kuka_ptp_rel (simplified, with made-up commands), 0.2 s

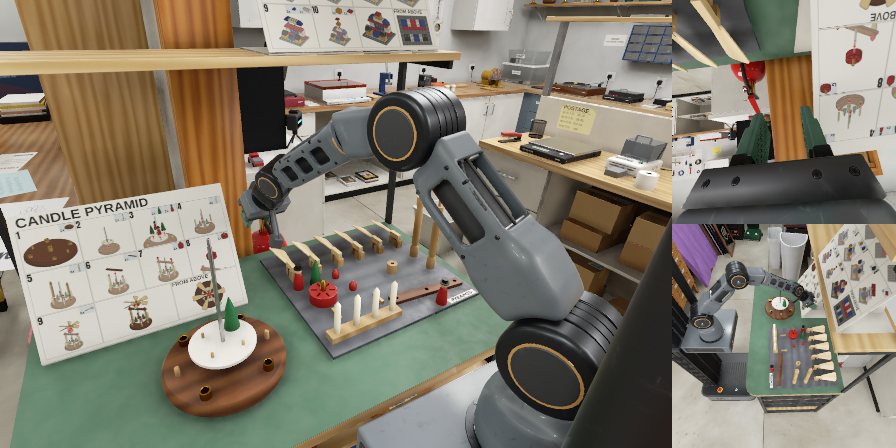R joints -16 41 82 -22 16 27, 699 170 209, 67 9 -74, -14 99 0, 40. Torso joints 586. Base. Camera -103 389 622, 78 -42 -47, -47 -88 2

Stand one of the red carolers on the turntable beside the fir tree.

PTP_REL {A1 -0.68, A2 0.50, A3 2.06, A4 -20.64, A5 2.99, A6 27.50}
